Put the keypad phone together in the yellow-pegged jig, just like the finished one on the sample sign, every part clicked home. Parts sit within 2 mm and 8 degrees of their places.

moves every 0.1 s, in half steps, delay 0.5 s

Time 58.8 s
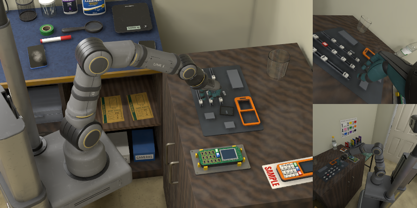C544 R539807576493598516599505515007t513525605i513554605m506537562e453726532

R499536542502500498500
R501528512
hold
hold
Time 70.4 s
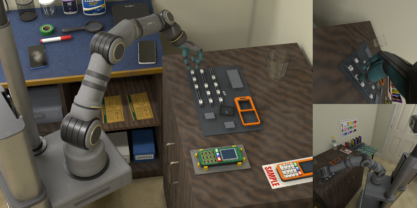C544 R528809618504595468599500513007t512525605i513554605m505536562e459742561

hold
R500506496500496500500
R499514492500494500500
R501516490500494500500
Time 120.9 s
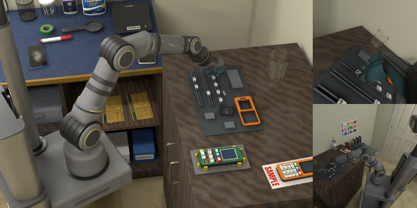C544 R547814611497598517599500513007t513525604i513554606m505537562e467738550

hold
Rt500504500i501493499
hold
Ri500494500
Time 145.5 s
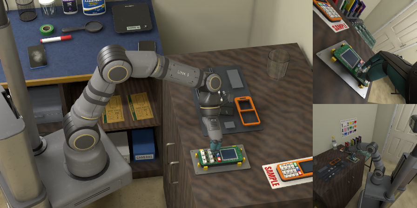C544 R540811520497600499515500401004t512528605i513552605m506537558e467731529

R494502498505500456500
R494504498505500458500
R494504498505500462500
R496502500504500470500
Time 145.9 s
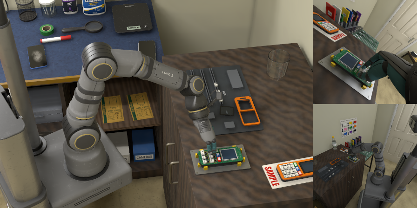C544 R539811520529596504515500401004t512528605i513552605m506537558e455726526

R500500500503500484500
hold
R502500500
hold
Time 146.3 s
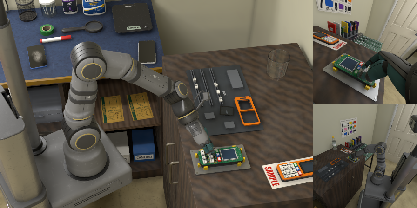C544 R539811520553584507515499401004t512528605i513552605m506537558e449724524

hold
R502504502
R502508502
R502510502
R500508502e503500514
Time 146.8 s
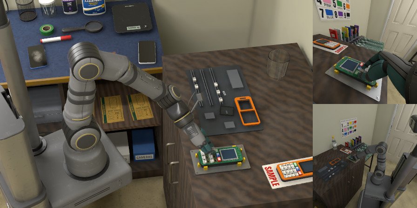C544 R539811520559580508515499401004t512528605i513552605m506537558e448724524

R500504500e499500514
hold
hold
Rt501506498i500496499
Rt500503500i500498500
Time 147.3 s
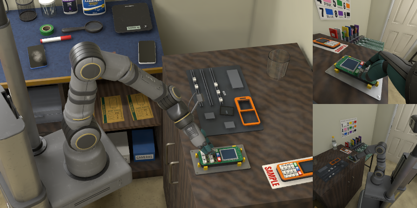C544 R539812520559580508515499401004t512528605i513552605m506537558e449724525

Rt500499500i500501500
hold
Rt500498500i500501500
Rt500498500i500502500
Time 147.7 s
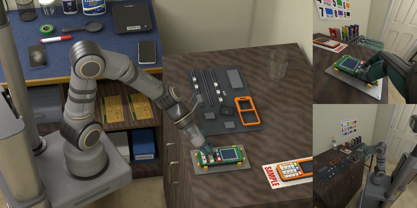C544 R539812520559580508515499401004t512528605i513553605m506537558e449724526

Rt500496500i500504500
Rt500495500i500503500m500500501
Ri500501500m500500502
Rt501499499i500499500
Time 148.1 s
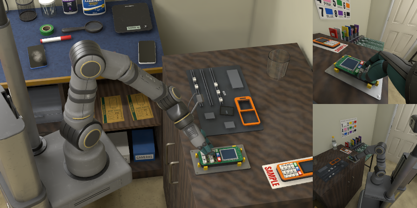C544 R539812520559580508515499401006t512527605i513554605m506537558e449724526

Rm499500502
hold
Rm500500502
R500496500m500500502
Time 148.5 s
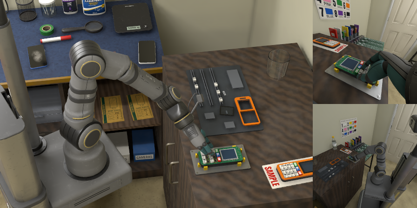C544 R539812520559580508515499401012t512522605i513557606m506537558e449724526

R498492500
R500488500501500508500
R502486500501500520500m500500501
R506484502502500532500
R506486506501498538500
R509492509501498542500
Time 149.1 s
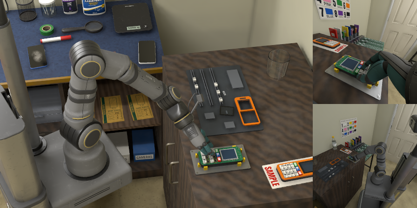C544 R538812520559580508515499401011t513523604i513556605m505537562e448724526

R509496511503498544500
R509498513503498544500
R507498514503498544500
R507500514503498542500
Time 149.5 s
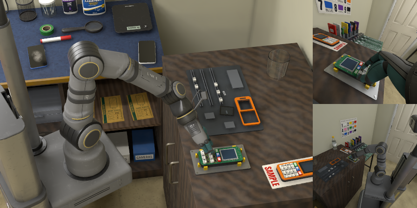C544 R538809520545589509515502401011t513523604i513556605m505537562e448724525

R509500511503498542500
R507500508502498532500
R504500506501498518500
hold
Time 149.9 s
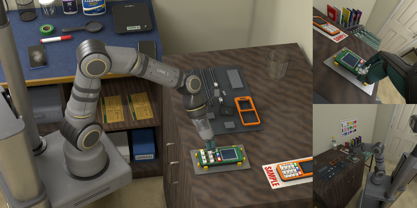C544 R539809523520598510514508401011t513523604i513556605m505537562e455726530

hold
hold
R500502498
R500504498
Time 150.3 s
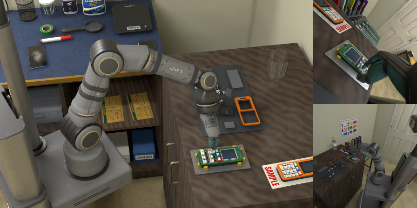C544 R539809524500599512513512402011t513523604i513556605m505537562e461729533

R500506498
R500508498
R500508500
R500508500
hold
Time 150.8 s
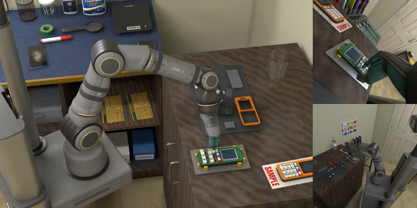C544 R539809524499599512514512402011t513523604i513556605m505537562e462729534

hold
hold
R501490510500496500500t500501500i500499500
R500478522500490500500t500502500i500498500
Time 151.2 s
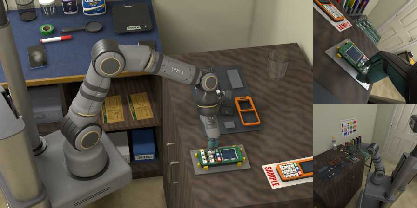C544 R539811524499599512514512402011t513523604i513556605m505537562e462729534

R497472546500478500500t500504499i500495499m500500498
R492478565498468500500t500504499i500495499m500500497
R491488579496460500500t500501500i499500500m500500501
R492494583496458500500t500501500i500499500m500500501
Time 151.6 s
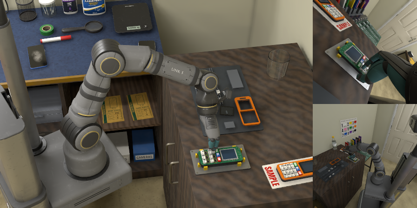C544 R539811524499599512514512402011t513523604i513556605m505537562e462729534

R492498583498458500500t500502500i500498500m500500499
R492500583498458498500t500499501i500501501m500500501
R492500583498458498500
R492500583498458498500i500503500
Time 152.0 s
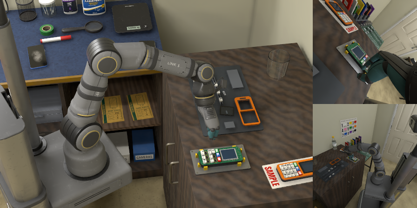C544 R538806535497599510531510406005t513526604i513551605m505537560e458728534

R494500581498458498500
R494500581498458498500
R492500583498458498500
R492500583500458498500
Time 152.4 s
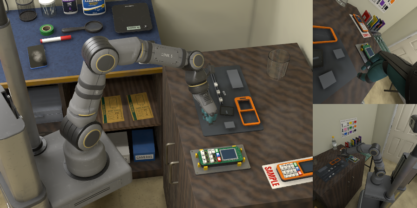C544 R536806550495600507555508417006t513526604i513552606m505537562e456728536

R492500583500458498500
R492500581500458496500
R492500581500458496500
R492500581500458496500
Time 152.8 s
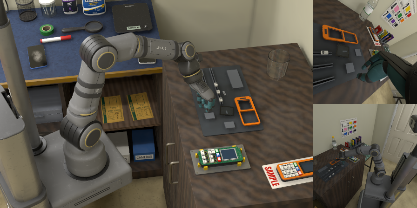C544 R534806565495600504575506434008t513525605i513554605m505537563e455728538

R492498581500458498500
R492500581500458498500
R492502581500458498500
R492504581500458496500
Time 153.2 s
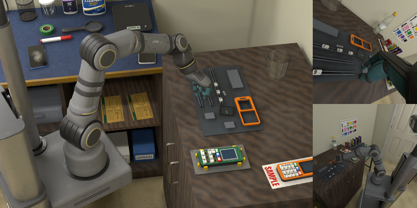C544 R533806578496600502588504453008t513525605i513554605m505537563e455728540

R491510579500458496500
R491518573502458496500
R496530552502464498500
R498536528502474498500
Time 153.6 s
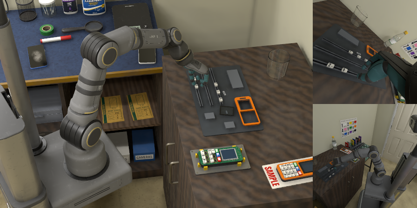C544 R531807595497600500598503482008t513525605i513554605m505537563e456730544

R501528510
R500514500500494500500
hold
hold
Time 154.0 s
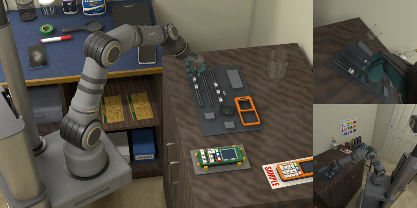C544 R530809607500600500600500505008t513525605i513554605m505537563e457732547

hold
R502506498
R500514498502500500500
R500518498
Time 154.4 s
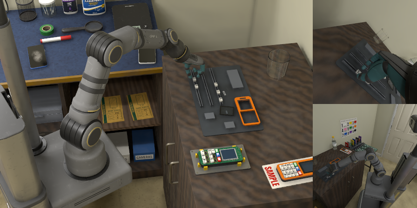C544 R529813609500600499599500514008t513525605i513554605m505537563e458733549

R500514500
hold
hold
hold
Rt500506500i500496500
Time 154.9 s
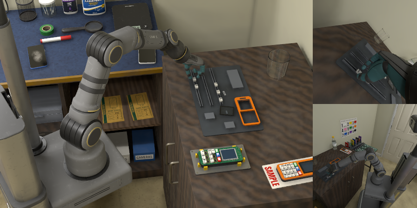C544 R529815609500600500599500514008t513525605i513554605m505537563e458733549

hold
Rt500506500i500496500
Rt500506499i501496500
Rt500502499i500499500
Rt500505498i501495498m500500498
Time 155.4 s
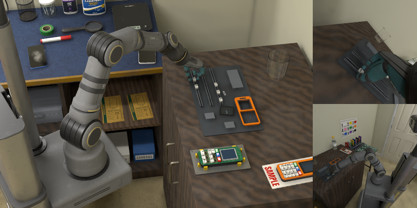C544 R529816609500600500599500514008t513525605i513554605m505537563e459734549

R502492498m500500497
R502478498i500494498
R503464480t500505499m500500497
R506456447i501495499m500500497
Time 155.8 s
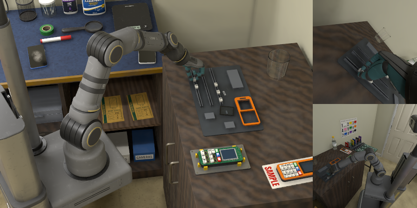C544 R529816609500600500599500514000t513531605i513551606m505537563e459734549

R510462413
R514474387
R515488375
R517496371
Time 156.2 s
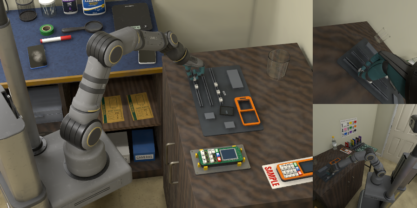C544 R529815609500600500599500514000t513531604i513550605m505537560e458733549

R517500371
R517500371
R517500371
R515500371
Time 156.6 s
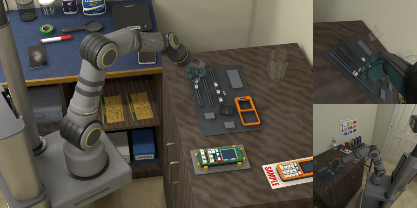C544 R531808597500600501599499514000t513531605i514550605m505537558e455728540

R515500371
R517500371t501506499m500500499
R517500371
R517500371
